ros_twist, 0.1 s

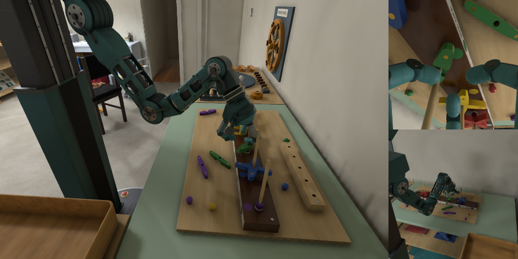R 562 -99 96, 16 23 -96, -65 75 7, 33, tips 0 -25 135, 22 13 135, -22 12 135. Base. Camera 476 -694 476, -10 85 -51, 99 11 -1

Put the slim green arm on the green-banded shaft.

twist: {linear: {x: -0.100, y: -0.006, z: -0.034}, angular: {x: -0.33, y: 0.16, z: -0.61}}
gripper: {position: 0.031}
thumb: {thumb_x: 0.000, thumb_y: 0.000, thumb_z: 0.000}
index: {index_x: 0.000, index_y: 0.000, index_z: 0.000}
middle: {middle_x: 0.000, middle_y: 0.000, middle_z: 0.000}
cmd_vel: {linear: {x: 0.000, y: 0.000}, angular: {z: 0.00}}
